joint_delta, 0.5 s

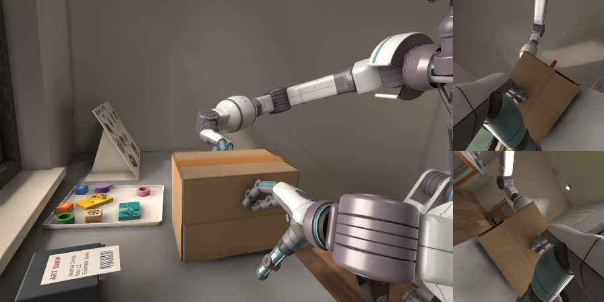R joints 81 53 -71 85 144 -50 -110, 756 -167 898, 33 53 -78, -19 85 49, 119, tips 22 -14 151, 30 128 154, 6 130 155. L joints 60 39 -31 83 114 -69 -95, 764 167 898, 31 -54 -78, 20 84 -50, 119, tips 21 14 152, 30 -126 155, 6 -128 155. Torso joints 466. Base. Camera 997 587 1177, -33 -91 -25, -94 32 7

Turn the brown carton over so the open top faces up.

R558484474460519411680500t500500500i499503499m499515496 L566492463468524434684500t500500500i501491497m499484497 B500500500
